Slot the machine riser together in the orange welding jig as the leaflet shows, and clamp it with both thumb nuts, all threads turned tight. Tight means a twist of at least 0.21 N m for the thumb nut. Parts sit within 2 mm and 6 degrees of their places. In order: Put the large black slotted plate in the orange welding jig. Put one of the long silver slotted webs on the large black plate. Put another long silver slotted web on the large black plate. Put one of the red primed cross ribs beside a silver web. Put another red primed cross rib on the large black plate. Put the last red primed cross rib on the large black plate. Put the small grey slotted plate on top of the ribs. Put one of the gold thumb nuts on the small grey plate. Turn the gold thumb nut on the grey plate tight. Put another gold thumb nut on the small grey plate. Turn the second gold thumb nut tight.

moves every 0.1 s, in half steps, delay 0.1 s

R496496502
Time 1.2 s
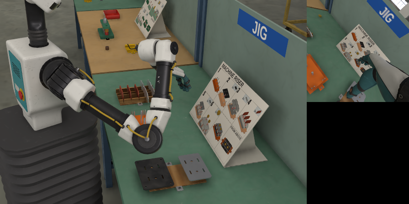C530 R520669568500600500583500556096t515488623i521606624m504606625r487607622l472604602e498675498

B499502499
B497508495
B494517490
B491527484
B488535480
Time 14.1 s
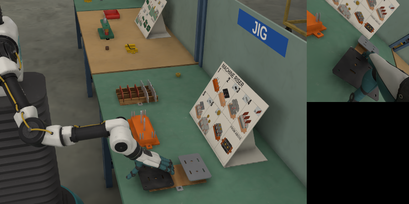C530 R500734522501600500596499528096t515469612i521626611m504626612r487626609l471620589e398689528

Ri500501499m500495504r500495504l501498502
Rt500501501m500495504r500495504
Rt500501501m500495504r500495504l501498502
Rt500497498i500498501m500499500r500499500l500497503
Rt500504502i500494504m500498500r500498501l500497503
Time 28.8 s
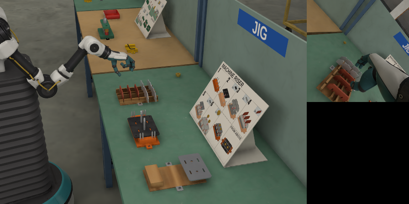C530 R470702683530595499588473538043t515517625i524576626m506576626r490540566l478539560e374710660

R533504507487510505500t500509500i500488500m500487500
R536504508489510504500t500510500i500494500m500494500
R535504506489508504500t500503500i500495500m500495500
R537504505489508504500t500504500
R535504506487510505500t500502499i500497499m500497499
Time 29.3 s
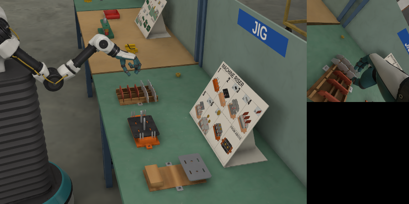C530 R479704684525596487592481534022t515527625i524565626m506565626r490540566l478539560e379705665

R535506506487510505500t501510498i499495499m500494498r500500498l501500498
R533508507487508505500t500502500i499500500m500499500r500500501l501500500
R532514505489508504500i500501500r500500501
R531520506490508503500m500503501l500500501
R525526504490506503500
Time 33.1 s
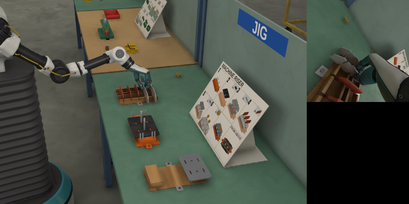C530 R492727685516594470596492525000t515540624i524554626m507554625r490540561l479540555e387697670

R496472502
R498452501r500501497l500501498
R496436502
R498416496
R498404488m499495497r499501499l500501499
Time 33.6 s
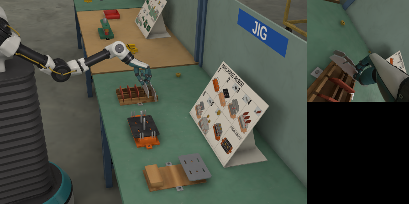C530 R492718685516594470596491525000t515539624i524554626m507554625r491541557l479541552e388695671

R501406461
R502434428
R503466402r500502499l500500499
R504484391
R505492388
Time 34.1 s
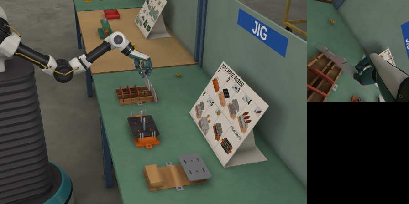C530 R494702666516594470596491525000t515539624i524554626m506554625r490543556l478542551e394694660

R503496389
R504494391
R503494389
R503494389
R502496387500502500500
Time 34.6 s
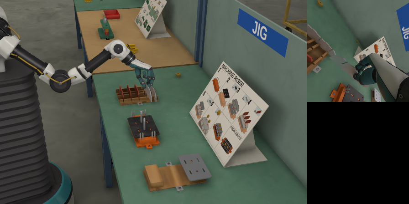C530 R496702637516594470596492525000t515539624i524554626m506554625r490543556l478542551e395695636

R504494391
R505494388
R503496389
R501498394
R502510417
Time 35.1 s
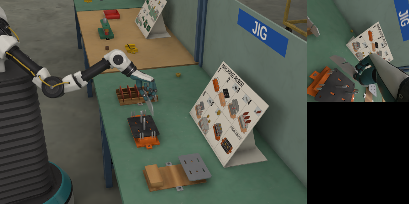C530 R498702609516594470597492525000t515540624i524554626m506554625r490543556l478542551e394689613

R499532448
R497544479
R497544495
R496532502
hold
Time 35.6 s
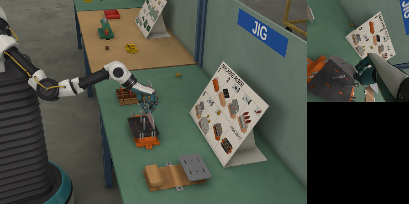C530 R498713602516594470597492525000t515540624i524554626m506554625r490543556l478542551e391690609

R496498502
hold
Rt500511496m500496498
hold
R498494501503500501500
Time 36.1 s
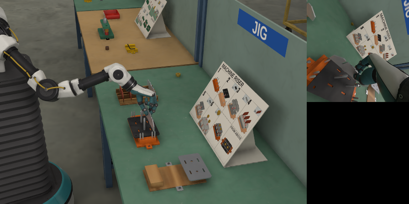C530 R498713602516594470597492525000t515540624i524554626m506554625r490543556l478542551e391691610

R498494501504500500500
R498494501
R498500501
R498504501
R496508502
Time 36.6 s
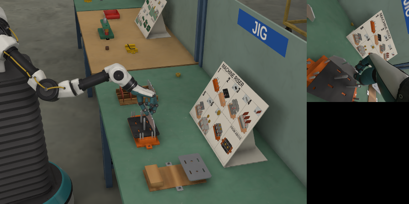C530 R499714602516595472597491525000t515540624i524554626m506555625r490543556l478542551e391690610

R496504502
hold
hold
hold
R496508502
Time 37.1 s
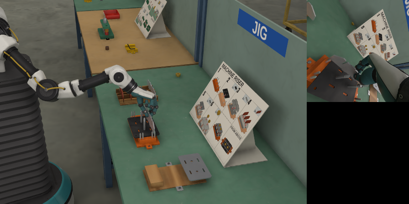C530 R499716602516595472597491525000t515540624i524554626m506554625r490543556l478542551e391691610

R497520504
R498522505
R500510504
R495502503
R488500500
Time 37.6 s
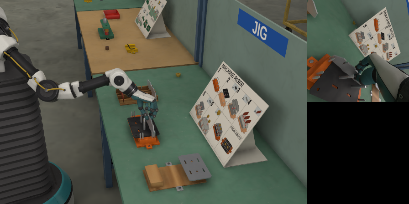C530 R499720602516595472597491525000t515539624i523553626m506554625r490543556l478542551e390692611

R493502499
R498504501
hold
R498504501
hold
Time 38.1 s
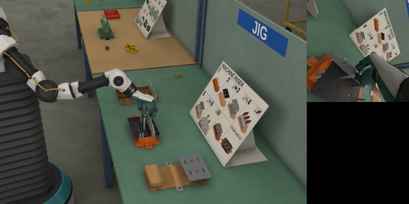C530 R499720602516594472596491525000t514540624i523554626m506554625r490543556l478542551e390692611

hold
R497494499
R497484499
R497482499
hold
hold
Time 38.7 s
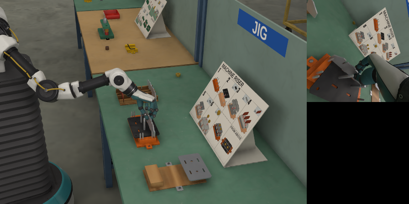C530 R499719602516595472597491525000t515540624i524554626m506555625r490543556l478542551e390692610

hold
hold
R496498502
R498502501
R501504502
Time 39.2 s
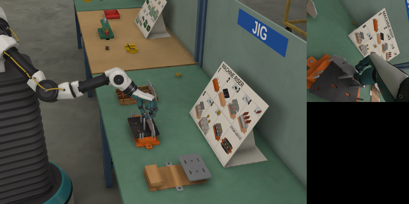C530 R499719602516595472597491525000t515540624i524554626m506555625r490543556l478542551e390692610

R503502501
R495500503500500500500
R489500504t502511496m500497499
R492502502
R498506501
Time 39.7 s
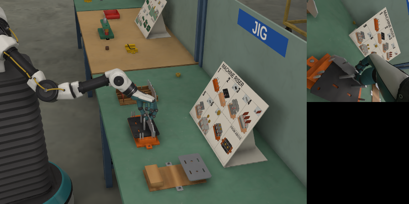C530 R498720602516595471597491524000t515540624i524554626m506555625r490543556l478542551e389692610

hold
hold
hold
R497494499
R497484499
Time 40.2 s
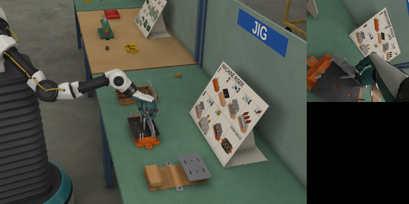C530 R499720602516595472597491524000t515540624i524554626m507555625r490543556l478542551e390692611

R498484501
hold
R495490503
hold
hold
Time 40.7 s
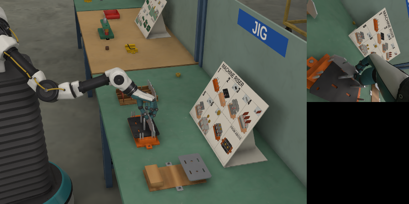C530 R499719602516595472597491524000t515540624i524554626m507555626r490543556l478542551e390692610

R498496501
R497500499
R494502501
R490502503
R498500501
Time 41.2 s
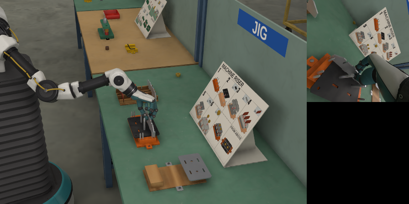C530 R498720602515595472597492524000t515540624i524554626m507555626r490543556l478542551e390692610

R506500499i499493497m499495498
R503502501
R496504502
R494504501
hold
